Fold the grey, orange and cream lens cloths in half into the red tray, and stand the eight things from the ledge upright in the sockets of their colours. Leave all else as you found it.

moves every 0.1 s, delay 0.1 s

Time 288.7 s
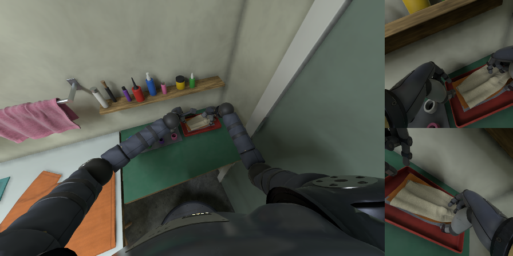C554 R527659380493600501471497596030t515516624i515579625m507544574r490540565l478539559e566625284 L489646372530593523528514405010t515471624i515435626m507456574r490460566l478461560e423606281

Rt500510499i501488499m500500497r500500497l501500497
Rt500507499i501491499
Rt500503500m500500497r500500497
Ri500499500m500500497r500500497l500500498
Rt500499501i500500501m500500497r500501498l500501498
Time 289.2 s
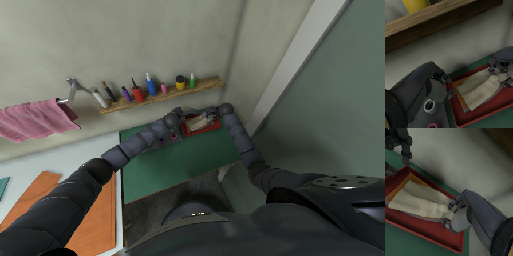C554 R527659380493600501471497596015t516526623i516568624m506544570r490540562l479539556e566625284 L489646372530593523528514405010t515471624i515435626m507456574r490460566l478461560e423606281

R500500500500500500500t499498501i499501501m500500499l500501499
Rt499499501i499500501m500500501r500501501l500500501
Rt500501500i500499500
Rt500502500i500498500
Rt500502500m500500501r500500501
Rt500499500i500502500m500500502r500500501l501500501
Rt500491501i500510501m500500502r500500502l500500502
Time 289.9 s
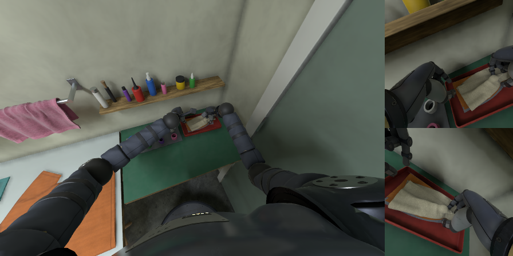C554 R527659380493600501471497596015t515526624i515568625m506543569r490541562l478540556e566625284 L489646372530593523528514405010t515471624i515435626m507456574r490460566l478461560e423606281

Rt500484500i500516500m500500502l501499503
Rt500484500i500516500m500500502r500500502
Rt500487499i500513499m500500504r500500502l500500502
Rt500491499i500508500m500500503
Rt499497500i499506500r500500502l500500501
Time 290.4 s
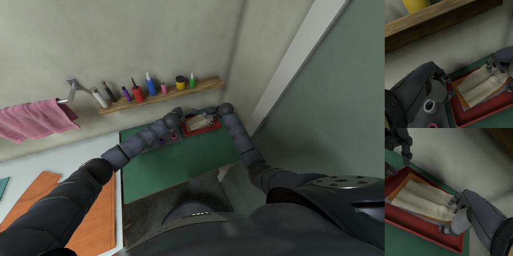C554 R527659380493600501471497596042t515507624i515586625m506543574r490541565l479539559e566625284 L489646372530593523528514405010t515471624i515435626m507456574r490460566l478461560e423606281

Rt500502500i499503500r500499501
Ri499501500
Ri500499500
hold
Ri500498500
hold
Ri500497501
hold
Ri500497501
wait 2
R500497499i501497500
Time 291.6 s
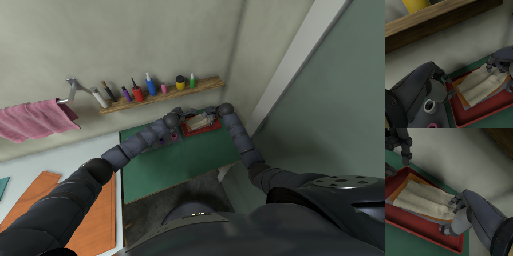C554 R527659380493600501471497596042t515508624i515586626m506543574r490540566l479539560e566625284 L489646372530593523528514405010t515471624i515435626m507456574r490460566l478461560e423606281

R500493499
R501485499501500501500
R501479498503500502500i500501499
R502478495507500502500
R502480493510500503500
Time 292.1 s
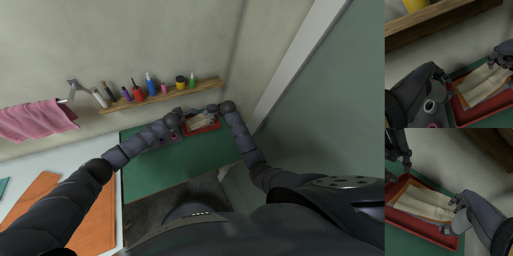C554 R527652379491599504471493596041t515508624i516584625m506543574r490540566l479539560e567625283 L489646372530593523528514405010t515471624i515435626m507456574r490460566l478461560e423606280

R504483490514500504500
R505487487515500505500
R505492486513500504500
R504496489510500503500
R502498494506500502500
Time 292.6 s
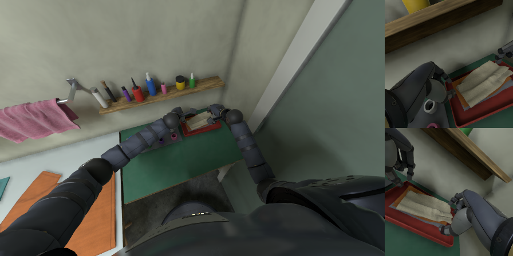C554 R529645374484595527473470591041t515508624i515585625m506543574r490540566l479539560e572629270 L489646372530593523528514405010t515471624i515435626m507456574r490460566l478461560e423606281

hold
hold
hold
Rt504502501i500504500m500500501
Rt530519499i501517498m499499515r500499505l500500501
Rt551543487i505536490m497529545r498509535l500500514
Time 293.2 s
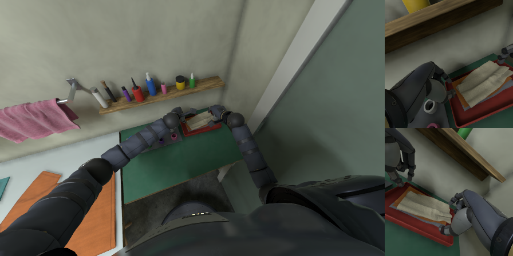C554 R529645374483594530473466590041t516508624i515586625m506543575r490540566l479539560e573630266 L489646372530593523528514405010t515471624i515435626m507456574r490460566l478461560e423606281

Rt549564468i508546479m497581544r494552554l492522540
Rt519572455i509535479m499602513r492596530l482564537
Rt488557461m501576485r495588500l478580509
Rt481532479i503507493m501532482l487559486
Rt491509494i500500501m500506495r500514490l498519489
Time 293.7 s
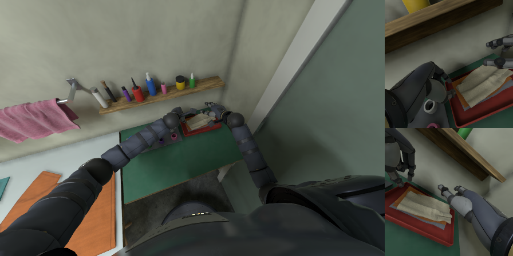C554 R529645374483594530473466590032t570592581i525637603m504641614r483625614l462596603e573630266 L489646372530593523528514405010t515471624i515435626m507456574r490460566l478461560e423606281

Rt498494506i494478517m499478513r500494504l501504496
Rt494479513i491445527m500430514r502457516l502485509
Rt483465513i493422520m502404480r505415497l510444509
Rt471457502i498433505m502426454r506417460l517424481
Rt472463494i501460497m503468456r505450451l514442463
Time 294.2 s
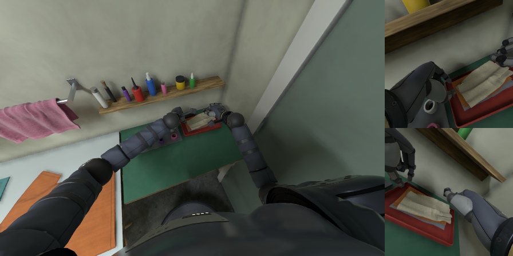C554 R529645374483594530473466590000t551583587i517588628m503576620r485589620l463596601e573630266 L489646372530593523528514405010t515471624i515435626m507456574r490460566l478461560e423606281

Rt481476495i501485497l510479463
Rt492490497m500499493
Rt497497498i500496499r500500494l501500494
Rt498498499l500500497 Lt504498500i500497500m500500501
Rt498498499 Lt527486497i499481501m499498517r500501505l501500501
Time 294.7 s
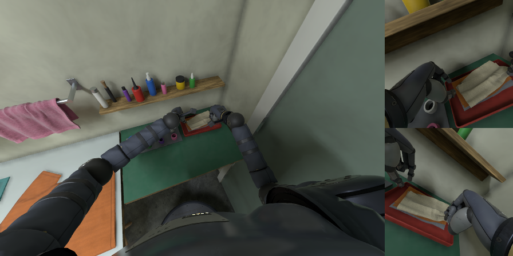C554 R529645374483594530473466590000t524545582i517549625m506544575r490540570l477539561e573630266 L489646372530593523528514405010t515471624i515435626m507456574r490460566l478461560e423606281

Rt499499499 Lt546467485i503448492m497473545r498491535l500500514
Rt499500499r500500499 Lt545451469i508433477m496421544r494449554l492478540
Lt520445458i509448474m495395507r493405531l482437536
Lt495455463i509472480m501425487r494412500l481424512
Lt492476478i505490490r499450482l488440486
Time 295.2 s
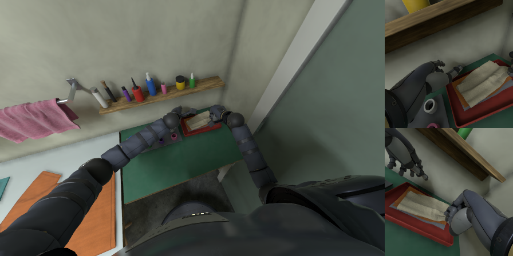C554 R529645374483594530473466590000t522544581i517548625m506544574r490540566l477539559e573630266 L489646372530593523528514405032t570423596i521368608m502383625r484411622l472438601e423606281

Lt495493494i503498498m503497498l496475485
Lt499505507i502508507m501521512r501507505l499494494
Lt492512515i503513511m501578510r503554517l503522513
Lt482517517i502522515m501602471r506594490l512565510
Lt475517511i502517510m501576444r506584449l518579476
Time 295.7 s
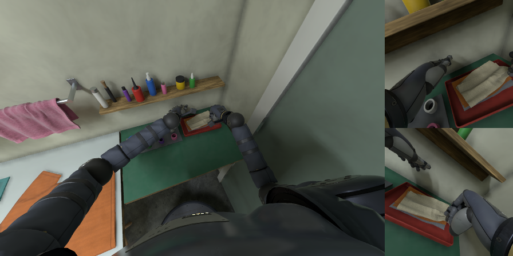C554 R529645374483594530473466590000t521544581i517548625m506544574r490540566l477539559e573630266 L489646372530593523528514405012t559404583i527369609m504385625r484380616l460385592e423606281

Lt480509504i501510505r504544443l513555453
Lt490505501i501502500l508516461
Li500500499m500500493l503500483
Lt500503500i500501500m500499495r500499494l501499495
L502501500500501500500t500502500m500499496
